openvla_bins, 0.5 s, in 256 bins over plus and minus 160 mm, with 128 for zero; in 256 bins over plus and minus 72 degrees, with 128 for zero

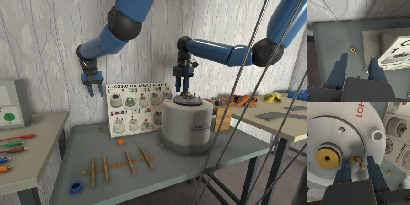R 145 -62 742, -2 96 28, -71 -21 68, 34. L -309 -46 777, -1 81 59, 99 -7 11, 42. Base. Camera 394, 2 -96 -27

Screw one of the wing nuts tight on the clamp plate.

131 129 126 128 127 128 36 128 128 128 128 128 128 115 128 128 128
